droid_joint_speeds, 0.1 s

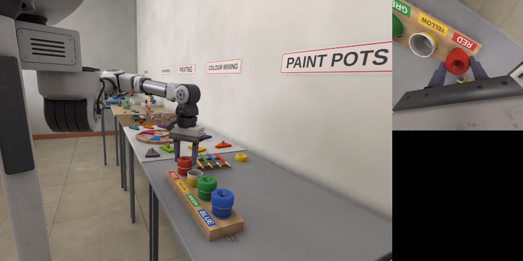R joints -57 100 86 138 80 85 78, 551 -73 860, 0 -1 -100, -37 93 0, 54. Torso joints 560. Base. Camera 97 -594 1130, 67 70 -23, 73 -68 5

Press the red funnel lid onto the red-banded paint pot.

[0.03, -0.03, 0.09, 0.01, 0.08, -0.04, -0.04, 0.56, -0.001, 0.000, 0.000, 0.00]
